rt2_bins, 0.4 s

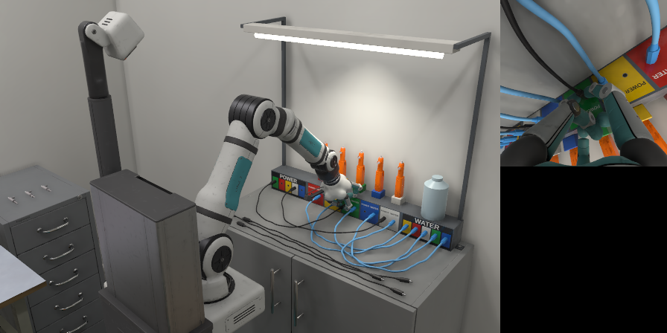R 724 61 47, 52 3 -85, 85 5 52, 39, tips 0 28 100, 12 -3 145, 16 22 108, -16 22 108, -10 -6 146. Base. Camera -586 -856 875, 63 67 -39, 72 -70 -3

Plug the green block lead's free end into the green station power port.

0 118 127 124 128 128 128 192 128 128 128 128 128 128 128 128 128 128 128 128 128 128 128 128 128 128
